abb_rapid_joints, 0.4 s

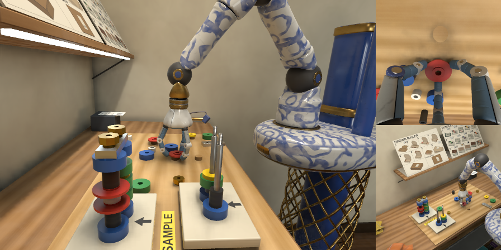R joints -10 39 -21 110 23 35 -70, 497 -52 32, 0 0 -100, 71 70 0, 51, tips 0 -34 147, 29 17 147, -29 16 147. Torso joints 525. Base. Camera 713 600 300, -35 -91 -25, -94 35 4
MoveAbsJ [-10.1,38.6,-21.2,110.0,22.8,35.3,-70.2], vmax, fine, tool0;
g_MoveTo 50.7;
Set_thumb [0.0,-33.5,146.6];
Set_index [28.9,16.7,146.5];
Set_middle [-29.0,16.1,146.5];
Set_torso [524.8];
Set_base [0.0,0.0,0.0];

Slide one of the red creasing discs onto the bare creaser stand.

MoveAbsJ [-13.5,34.0,-23.7,109.9,20.4,39.9,-65.4], vmax, fine, tool0;
g_MoveTo 36.0;
Set_thumb [0.0,-24.6,144.1];
Set_index [17.6,10.3,143.1];
Set_middle [-18.4,10.0,143.3];
Set_base [0.0,0.2,0.0];
